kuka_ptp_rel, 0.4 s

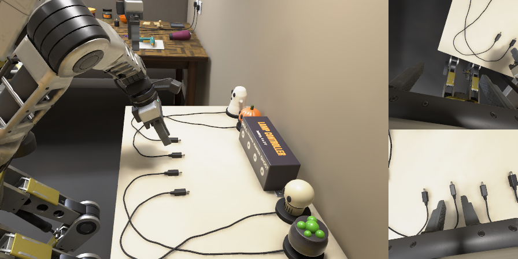R joints 143 19 -128 119 -77 57 -87, 417 -81 70, 42 -5 -91, -11 -99 0, 31. L joints 153 36 -118 94 -41 101 -130, 364 175 256, 0 0 -100, 0 -100 0, 110. Torso joints 221. Base. Camera 273 -756 519, 27 81 -52, 96 -27 7

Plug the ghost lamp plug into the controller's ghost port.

R: PTP_REL {A1 -1.60, A2 -0.83, A3 -1.13, A4 -0.48, A5 -1.97, A6 -1.31, A7 1.05}
